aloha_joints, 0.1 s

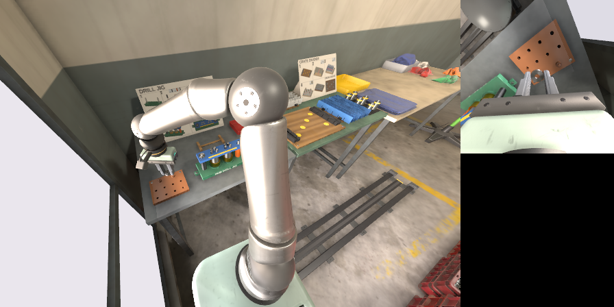R joints 15 25 53 107 -23 60 -109, 456 215 99, 0 0 -100, 41 91 0, 27. Torso joints 407. Base. Head -22 46. Camera 7 120 599, 64 -26 -72, -37 -93 0
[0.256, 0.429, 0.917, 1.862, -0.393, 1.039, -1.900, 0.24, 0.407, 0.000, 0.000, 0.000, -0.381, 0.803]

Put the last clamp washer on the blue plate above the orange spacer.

[0.403, 0.363, 0.944, 1.881, -0.334, 1.068, -2.046, 0.13, 0.407, 0.000, 0.000, 0.000, -0.379, 0.803]
